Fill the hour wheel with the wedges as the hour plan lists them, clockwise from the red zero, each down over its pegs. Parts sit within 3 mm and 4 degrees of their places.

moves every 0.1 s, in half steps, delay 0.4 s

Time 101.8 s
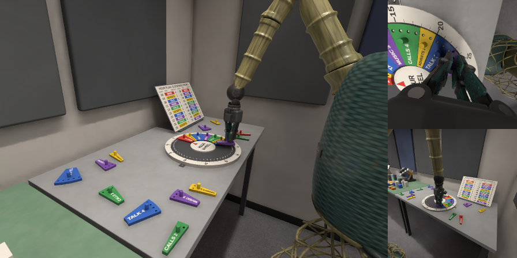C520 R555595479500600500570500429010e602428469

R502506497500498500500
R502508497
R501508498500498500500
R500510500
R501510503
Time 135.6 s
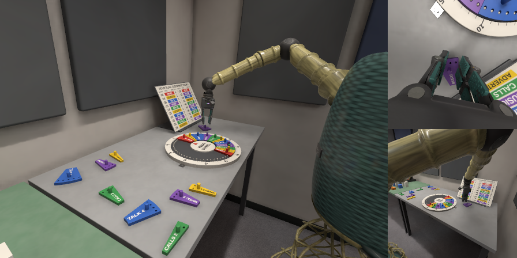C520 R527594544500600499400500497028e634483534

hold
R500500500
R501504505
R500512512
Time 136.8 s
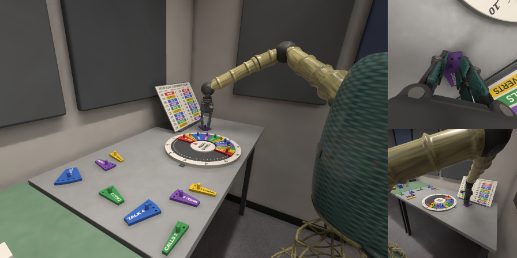C520 R526602549500600500400500497028e631487536

hold
hold
hold
hold
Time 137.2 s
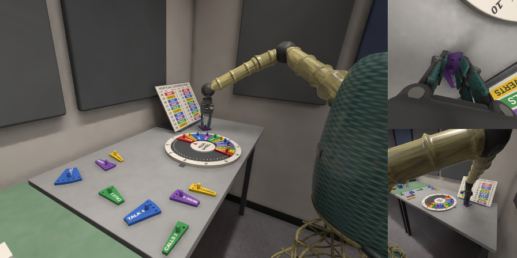C520 R526603549500600500400500497028e631487536

hold
R499488497
R499472497e510492499
R500446496e516482496
R501428491e520474493
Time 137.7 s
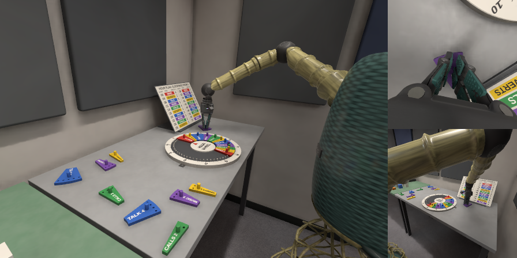C520 R526603549500600500400500497011e631487536

R502438469e518474492
R505462445501498498500e512476491
R509484417
R511494395498498499500
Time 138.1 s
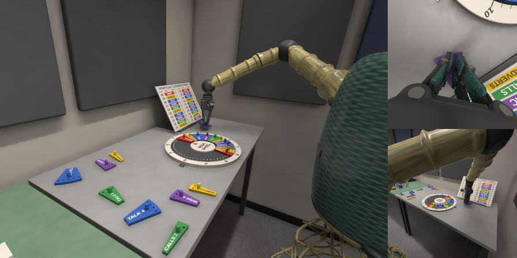C520 R526595548499600500400499497011e633485535

R515498384498496499500
R515498379e495474485
R514498381500496500500e489474484
R514500381e482472480
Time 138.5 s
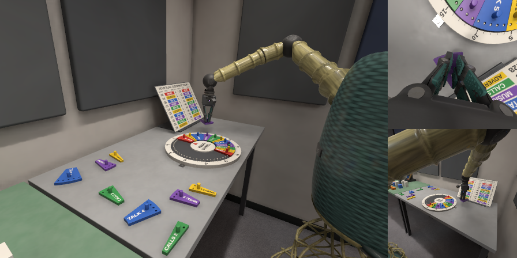C520 R528588534500600501400500496011e636479533

R514498378497496501500
R514498378
R514498381498498499500e462468471
R514500381498496499500e457470470
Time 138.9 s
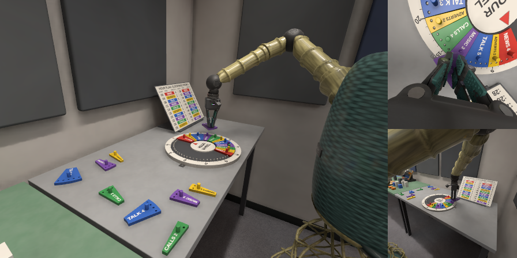C520 R531588509500600501400500493011e635472529

R514500381e451470464
R513498380497496501500e447468460
R513498383e445470456
R513500387498498499500e441472454
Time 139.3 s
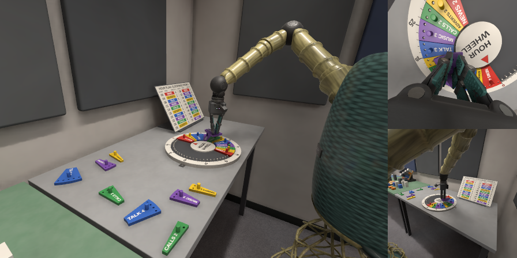C520 R535588483500600501400500491011e628465523

R510506408498498499500e447480460
R507512432e454488468
R504526461497498501500e462502482
R500536484e466510491
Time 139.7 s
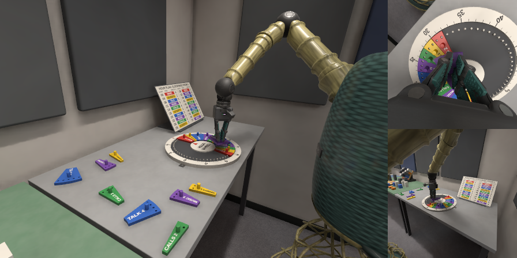C520 R538588457500600501401500489011e616457513

R498530496e476512497
R498516499e487508499
R501506498e496504500
Re498500499
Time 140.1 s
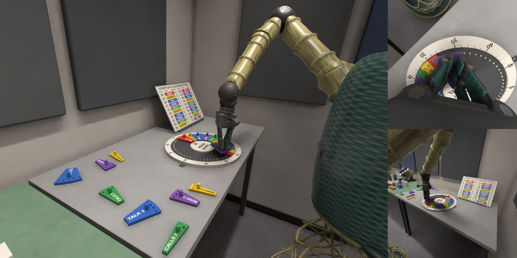C520 R540592445500600500401500487011e605454506

hold
hold
R500500500
R500504500
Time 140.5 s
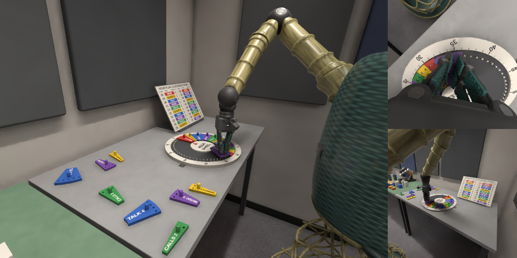C520 R540596444500600500401500487011e602456505

R499506502
R499508502
R500508500
R500510500
R502510501
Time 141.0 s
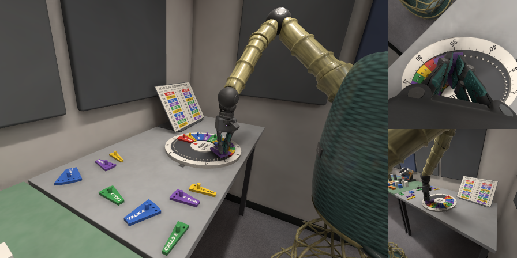C520 R540597444500600500401500487011e601456505

R503508499
R501508498
R500508500
R500506500
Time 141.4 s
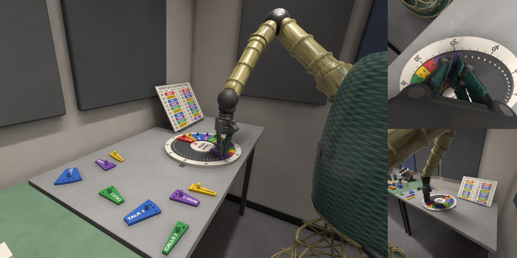C520 R540599445500600500401500487011e600456505

hold
hold
R500500500500500500510
R500500500500500500508
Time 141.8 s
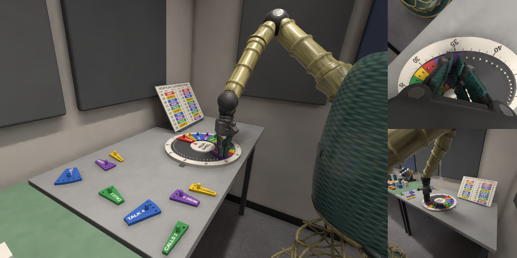C520 R540600445500600500401500487011e599457505

hold
hold
hold
R501492498
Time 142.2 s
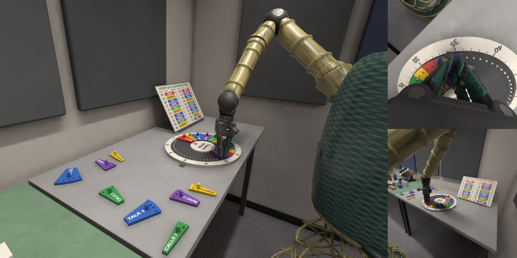C520 R540601445500600500401500487015e599457505

R501480498
R497462498
R495452497500502500500e533488508
R497464498e529512526
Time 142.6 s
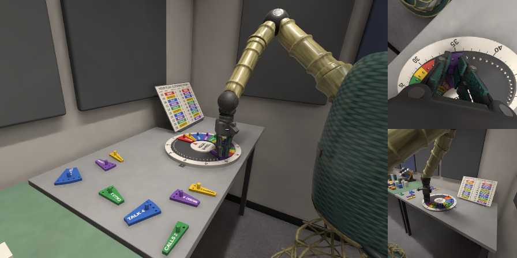C520 R540601445500600500401500487019e599457505

Re518538541
Re510552546
Re509556547
Re509554545
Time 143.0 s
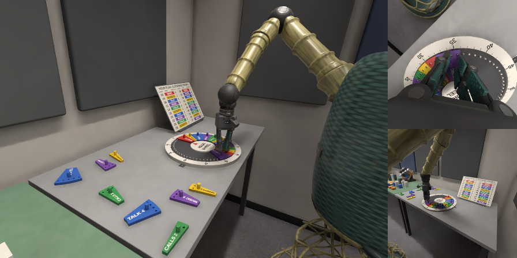C520 R539592444499600500401499488019e604454505

Re508554542
Re507556539
Re508554535
R500500500e509554533
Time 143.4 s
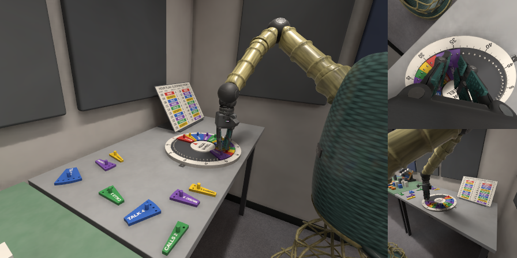C520 R539592445500600500401500488019e607464515

Re509556533
Re507560532
R497500501500500500509e506558529
R481494493498510499500e489534510
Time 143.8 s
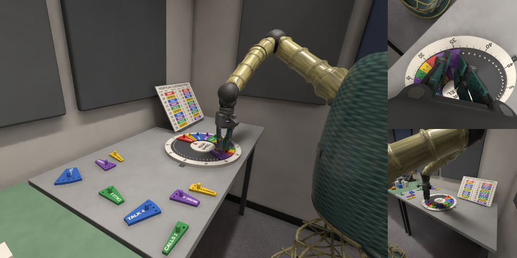C520 R539592445500600500401500488019e609476523

R455486483496522500500e469506489
R424488472493534500500e447494476
R400496465490544501500e430498468
R388500462488550500500e421500461
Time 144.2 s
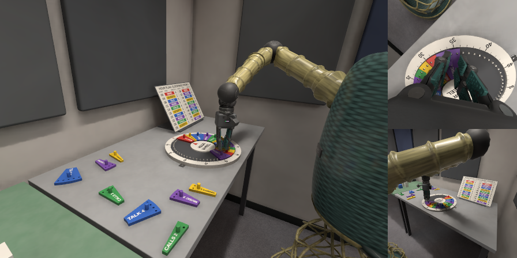C520 R539592445500600500401500489022e610488530

R383502462489554503500e424504460
R380500460490554506500
R381500458489554507500
R380500460488556509500e432504453
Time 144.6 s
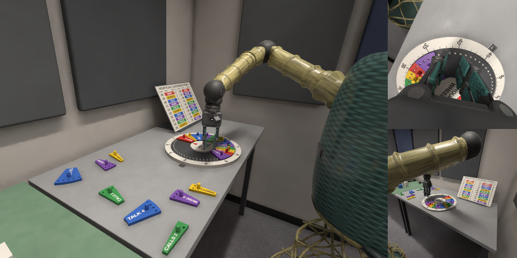C520 R521590438499600494401500517028e599489526

R380500460489556510500e433504449
R382500461491554511500e432498442
R382500461493554512500e434496435
R382500461493554512500e433494428
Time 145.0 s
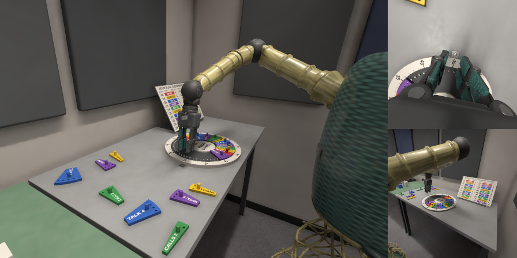C520 R495590429492599487416500555028e583489516

R381502462495554513500e433492421
R381500462496554514500e433490412
R380500460496554514500e435494406
R381500462499554513500e434498396
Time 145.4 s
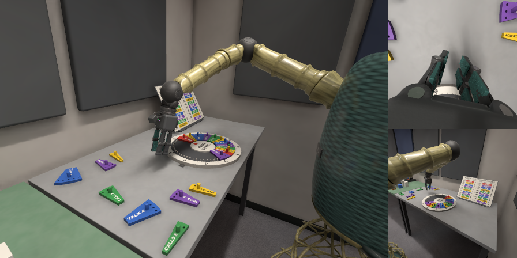C520 R472590422481597486441500581028e567489503

R380500464501556514500e434502387
R381500462503556515500e436508376
R383500462503554515500e437520370
R383500462505554515500e440538365
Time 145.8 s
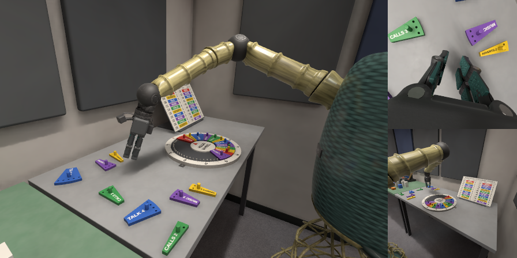C520 R443590412468595494483500599028e552489484

R383504466506554513500e440566365
R395512469506548513500e448582372
R414518473507538511500e462584383
R446514482507526509500
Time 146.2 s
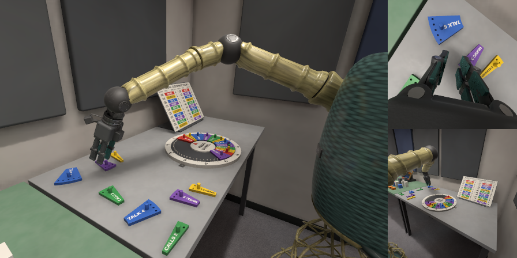C520 R417590404460591510524500597028e538492459

R473506491503514506500
R489502498
hold
hold
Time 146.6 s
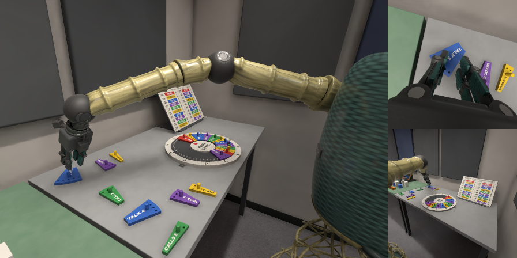C520 R397593398460588525552499585028e527509431

hold
hold
hold
R499500502
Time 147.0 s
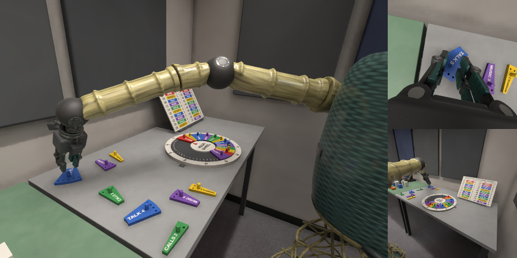C520 R394594397459587529557500582028e525514425

hold
R501500503
hold
hold
hold
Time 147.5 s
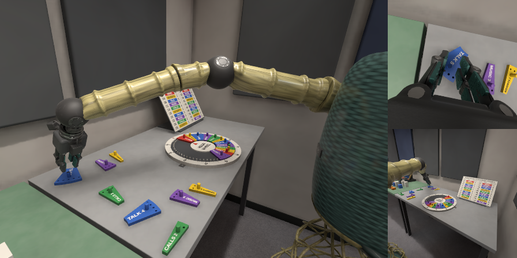C520 R394594397459587529557500582028e525514425

R497504498
R494512499
R493522500
R493528500
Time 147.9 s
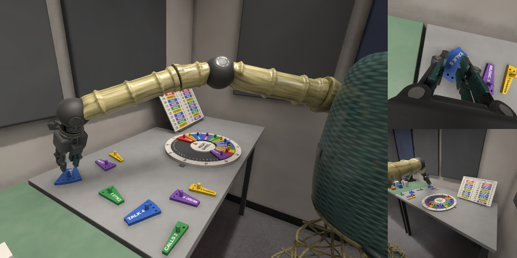C520 R394594397459587529557500582028e525514425

R496524500
R498518499
hold
hold
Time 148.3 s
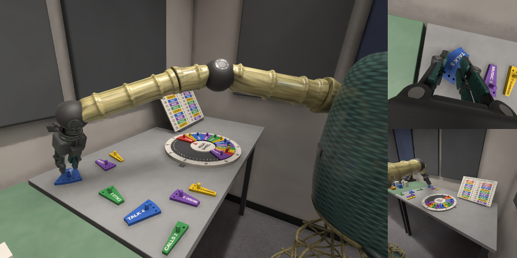C520 R392596397459587529557500582028e525517424

hold
R502500501500500500472
hold
R500500500
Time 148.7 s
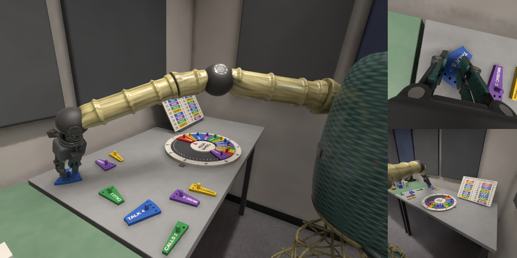C520 R392600397459587529557500582028e524520422

hold
hold
hold
hold
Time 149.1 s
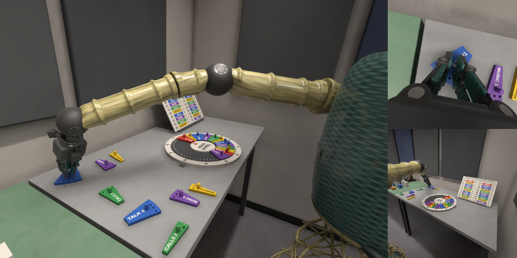C520 R392600397459587529557500582012e524520423

hold
R501498498
hold
R501498498
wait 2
R500488500
R500472500
R504446500
R511430502e511452520
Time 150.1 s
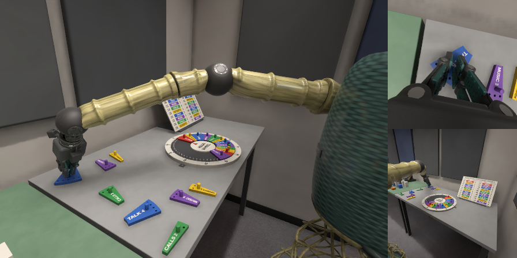C520 R392600397459587529557500582011e524520423

R529438510500502500500
R553462520500504500500
R583482528500504500500
R607494535498506499500e542402578
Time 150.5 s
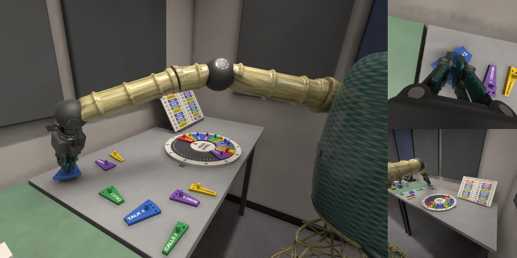C520 R392595397459587529557500582011e525515423

R620498540499506497500e548408577
R622500541499508497500e550416569
R622500541499508497500e552420558
R622502541499508497500e553426552
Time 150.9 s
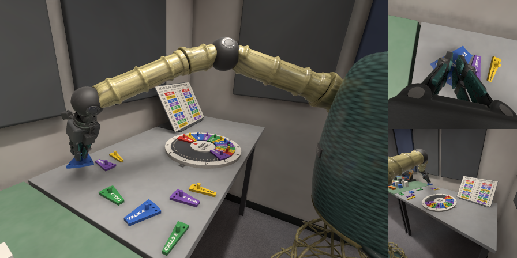C520 R406585402459586530559500581011e530498434

R622500541499508497500e554434550
R622502541500508496500e554438546
R622502541500508496500e556442540
R623502540501508498500e558446539
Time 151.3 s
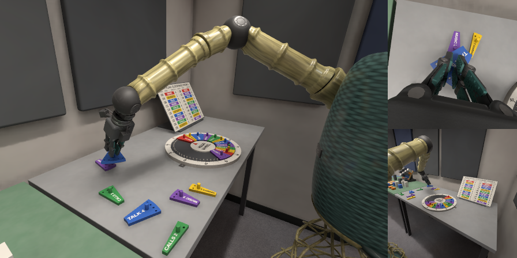C520 R433585411460586532563501578011e541478449

R624502542501508498500e558450539
R624500542499508497500e559452537
R622500541499508497500e559456537
R622502541501506498500e559462537
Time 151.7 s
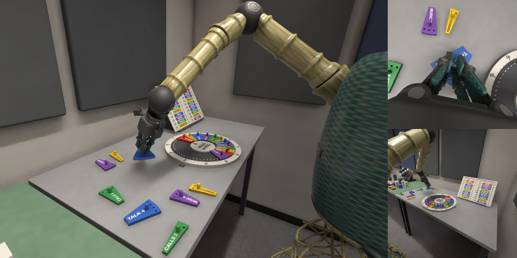C520 R459585420462586534567501574011e554463459

R622502541501508498500e560464535
R622502541499508497500e560468535
R620500540499508497500e561472538
R614502539501508498500e558478536
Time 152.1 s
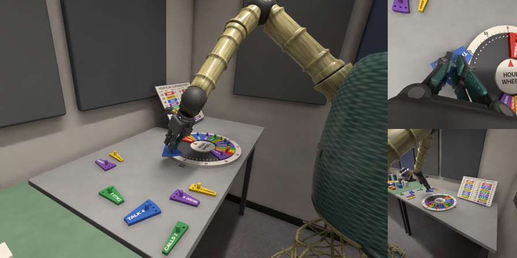C520 R483585428464586535570501571011e567453467

R593508531501506498500
R567516523
R539528513
R518536506501502498500
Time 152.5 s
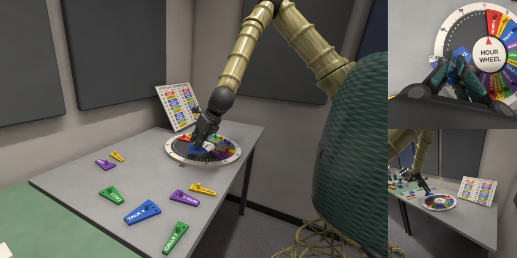C520 R509585437465586536574501568011e581445476

R503530502
R500518500
R501508498
hold
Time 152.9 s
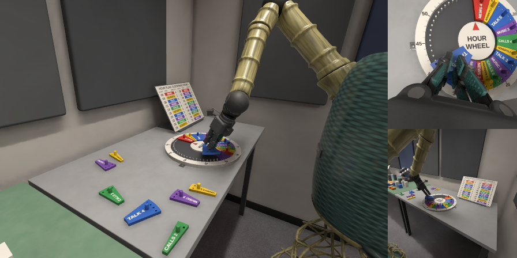C520 R525590442467587538575501566011e587444481

hold
hold
R499500497
R498504496
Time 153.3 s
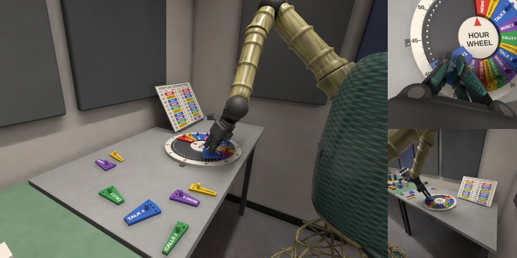C520 R525594442467587538576500565011e583447480

R498506496
R499508497
R501508498
R502510501
R502510501
